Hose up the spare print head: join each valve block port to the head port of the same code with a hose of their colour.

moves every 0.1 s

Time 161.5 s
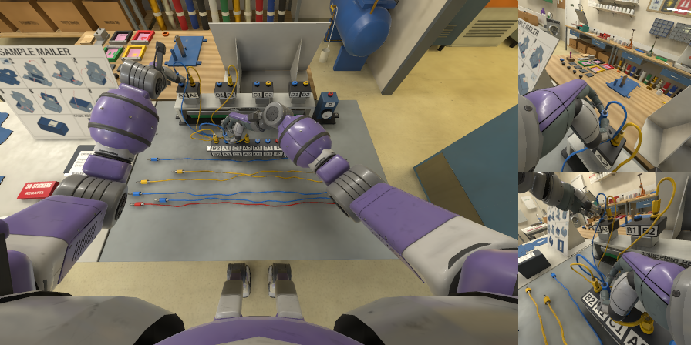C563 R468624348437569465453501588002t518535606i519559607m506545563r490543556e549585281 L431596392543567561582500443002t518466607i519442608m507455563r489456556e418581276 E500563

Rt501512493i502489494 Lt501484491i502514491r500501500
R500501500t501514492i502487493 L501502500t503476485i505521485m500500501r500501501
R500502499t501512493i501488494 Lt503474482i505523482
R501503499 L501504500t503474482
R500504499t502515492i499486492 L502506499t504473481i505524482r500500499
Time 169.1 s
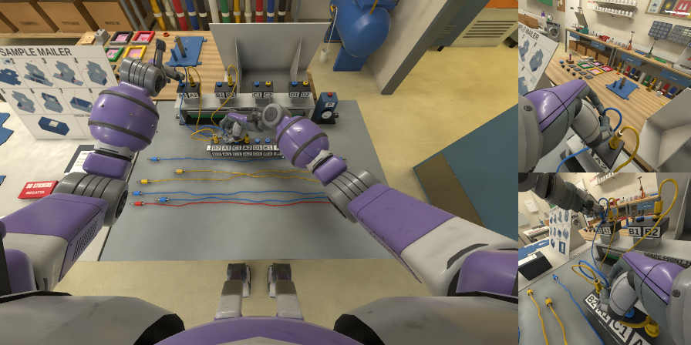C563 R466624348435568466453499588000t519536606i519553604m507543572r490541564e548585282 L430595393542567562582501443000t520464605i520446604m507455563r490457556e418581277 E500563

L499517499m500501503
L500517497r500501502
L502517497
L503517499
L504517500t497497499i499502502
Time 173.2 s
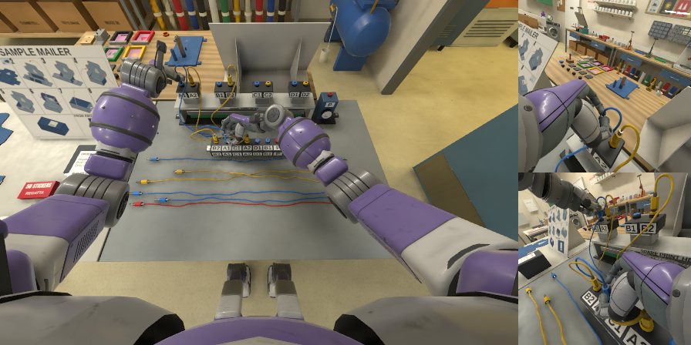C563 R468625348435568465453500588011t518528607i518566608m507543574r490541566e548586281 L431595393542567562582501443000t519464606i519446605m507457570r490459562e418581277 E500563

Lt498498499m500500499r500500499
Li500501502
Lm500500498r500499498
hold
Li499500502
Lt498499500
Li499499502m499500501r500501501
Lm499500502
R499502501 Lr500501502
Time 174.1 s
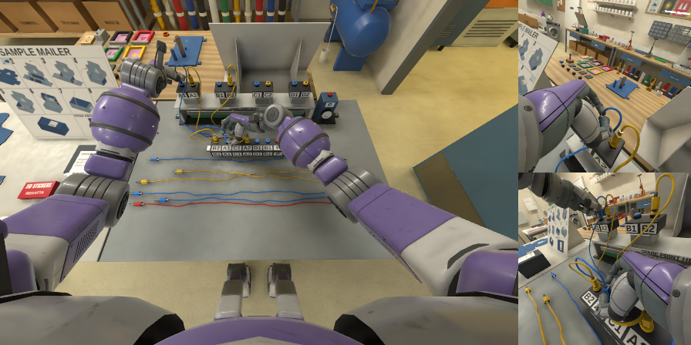C563 R467626348436568465453500588011t518528607i518566608m507543574r490541566e548585281 L431595393542567562582501443000t520464606i519446605m506457569r490459561e419581277 E500563

hold
Lt498498500i500500502
Lt498498499i500501502m500500499r500499499
Lm500500498r500499498
Lt498498499
Rt500499500i500501500 L500510499i499500502r500500499
L500504499500500500500t498503501i499494502m500500502r500501502
R505496502e508498502 L497496495t498507501i498489503m500500505r500501505e493499495
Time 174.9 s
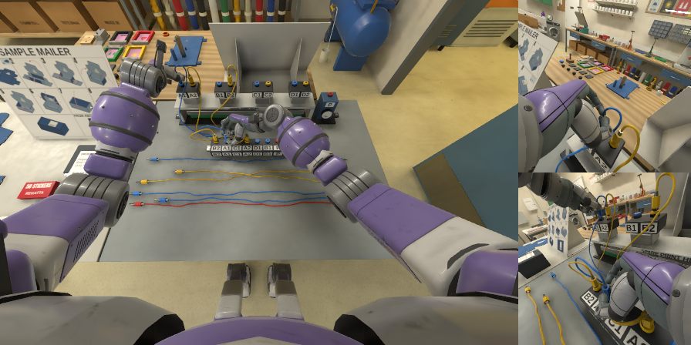C563 R467626348436568465453500588012t518528606i518567608m507543574r490541566e548585281 L431595393542567561582501443000t519465606i519446605m506457568r490459561e419581276 E500563

R515485504500500499500 L492487488500500501500t498509501i498487502m500500505r500501505e485497491
R528476503501501497500 L487479481499501502500t499507501m500500504
R540472499501501495500 L485480474497503504500t499503500
R549473494501501493500 L484483472496504507500
R553476491501501491500 L484488472495504508500t500500499
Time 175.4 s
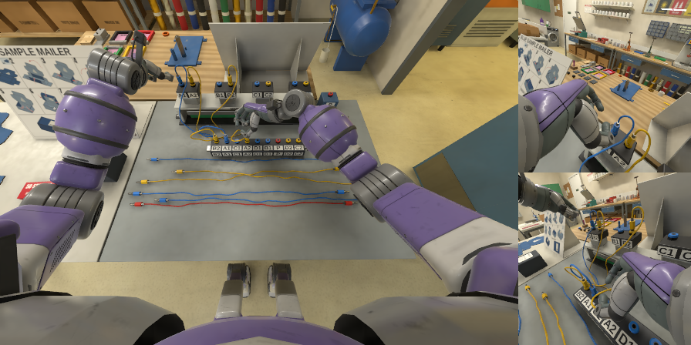C563 R484614349440573468454502589013t518527606i518567608m507543574r490541566e564583280 L424586382539571558580505440013t517473607i517433607m506457574r490460566e408579270 E500563

R556480488501502490500 L483492473494505509500
R556482485502502490500 L485495474494505509500
R557484483502502489500 L485498474494506510500
R556486482502502488500 L486500474493506511500
R556488480502503486500 L486503472492506513500
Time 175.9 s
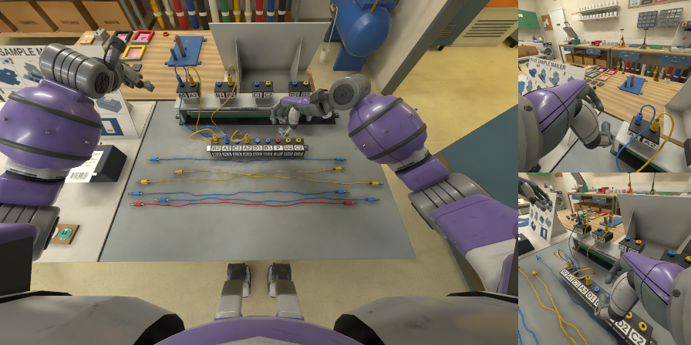C563 R515604341455585474460507591013t518527606i518567608m507543574r490541566e589577271 L415584367529584546572512432013t517473606i517433607m506457574r490460566e395573260 E500563

R554490478503504484500 L486506469491507514500e476481479
R553494476503504482500 L486509465490509516500
R551497475504504480500 L487512461489510519500
R547501473504505477500 L489515459488510521500
R539504474504505477500 L491517460487510521500
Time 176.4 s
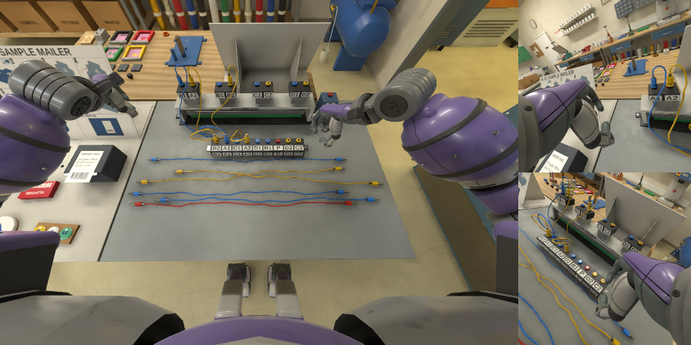C563 R542601329481597483470511595013t518527606i518567608m507543574r490541566e608565258 L408589349509595529557519420013t517473606i517433607m506457574r490460566e383562248 E500563

R534507475504505476500 L491520461487511521500
R529510475504505476500 L492521461487511521500
R524512476505506477500 L494522461487510521500
R521513477505505477500 L495523461487510521500e492481491
R519516477504505477500 L495525461487510520500
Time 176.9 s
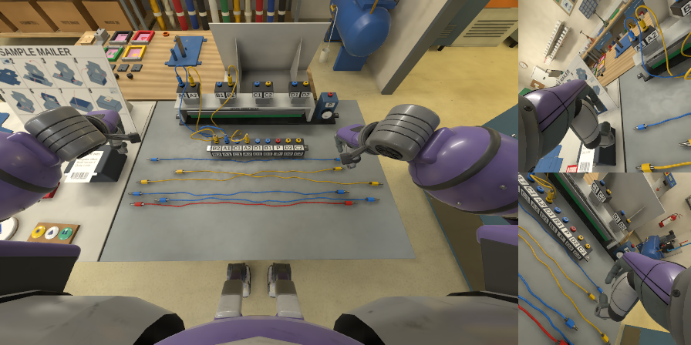C563 R561607315527596492487512598013t518527606i518567608m507543574r490541566e613562251 L402601324469595507529516406013t517473606i517433607m506457574r490460566e376550239 E500563

R518518476504505477500 L495527460487510520500
R517523472505506477500 L496532458487510521500
R517528469505506477500 L496537456488510521500
R515531469504505479500 L497540457490509518500
R513534470503503483500e492515488 L498541460491507514500
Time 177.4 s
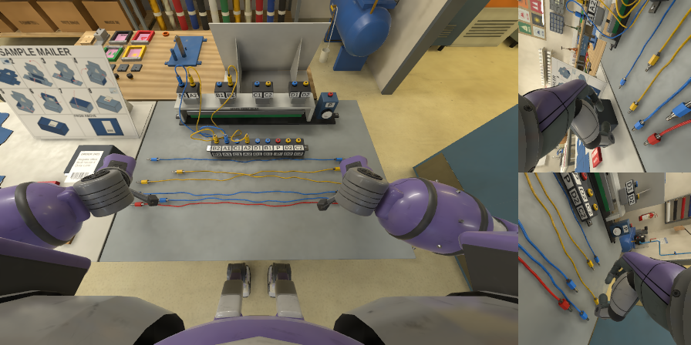C563 R571617301560580495500507600013t518527606i518567608m507543574r490541566e609571245 L398616304439579497509503400013t517473606i517433607m506457574r490460566e376552233 E500563

R508532475502502490500 L498536470494504509500
R505530480501501494500 L499532477497503505500
R502520489 L500521487499501502500
R500509495 L500510494
hold
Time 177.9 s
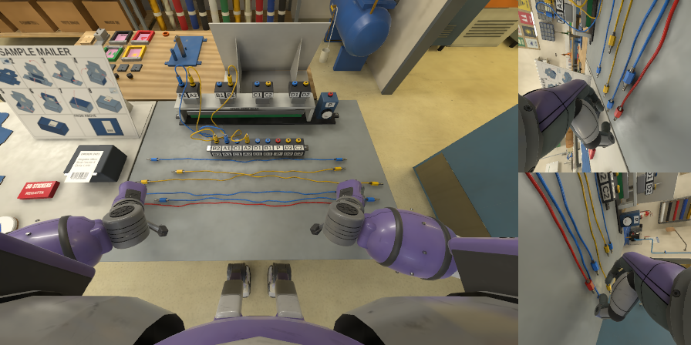C563 R574630291571571495503504600013t518527606i518567608m507543574r490541566e607574240 L397631291429571496503497400013t517473606i517433607m506457574r490460566e379558229 E500563

hold
hold
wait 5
R501500500
hold
hold
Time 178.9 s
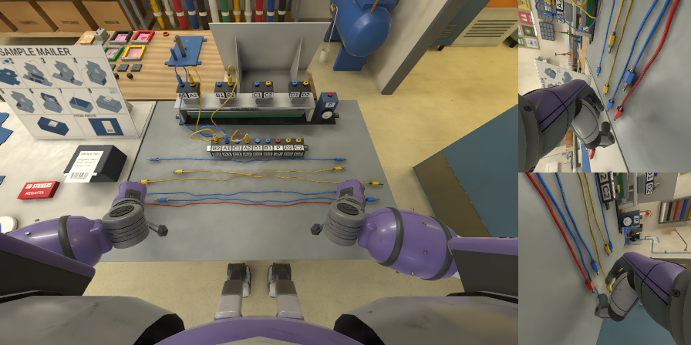C563 R575630291570571495503504600013t518527606i518567608m507543574r490541566e607574240 L397631291430571496503497400013t517473606i517433607m506457574r490460566e379558229 E500563

hold
R500508500 L501509501499502500500
R501517500501499499500 L502518502499503500500
R501518499 L501519502500502500500
R501514497500499500500 L500516501
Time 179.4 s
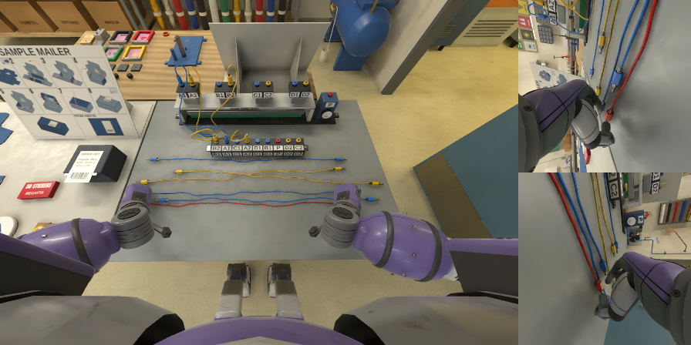C563 R575637291571570496502503600013t518527606i518567608m507543574r490541566e606576239 L398637291429571497500496400013t517473606i517433607m506457574r490460566e381562228 E500563

R500508487 L500512500500501500500
R500503478 L501508499
R499500483
L499503499i500500501
R500502504
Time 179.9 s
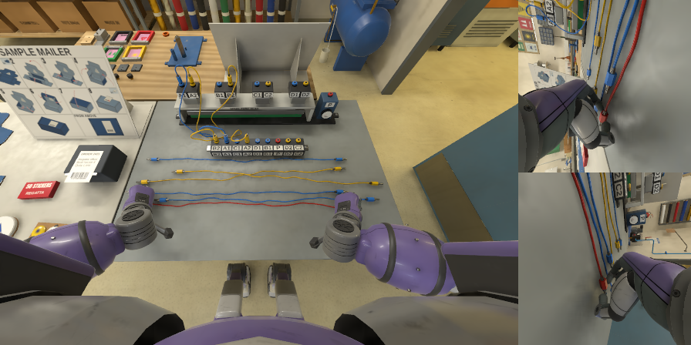C563 R575638284571571496502503600013t518527607i518567608m507543574r490541566e606576236 L398640292429571498499497400013t517473606i517433607m506457574r490460566e382564227 E500563

R500504509
R500505507
R500505503
Li500500502
R499503500
Ri500501501
